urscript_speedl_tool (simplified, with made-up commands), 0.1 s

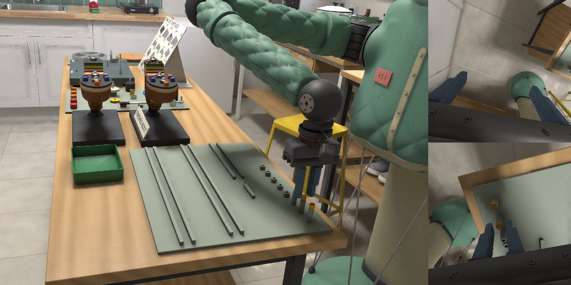R 232 440 806, 0 100 0, -96 0 -30, 21. L 415 150 461, 0 100 0, -45 0 89, 110. Base. Camera 1306, 3 39 92, 100 -7 0

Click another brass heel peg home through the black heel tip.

right: speedl(in_tool([0.001, -0.001, 0.005, 0.00, 0.00, 0.00]), a=5)
right: rq_move(206)
left: speedl(in_tool([0.000, 0.000, 0.000, 0.00, 0.00, 0.00]), a=5)
left: rq_move(0)
set_base([0.000, 0.000, 0.00])
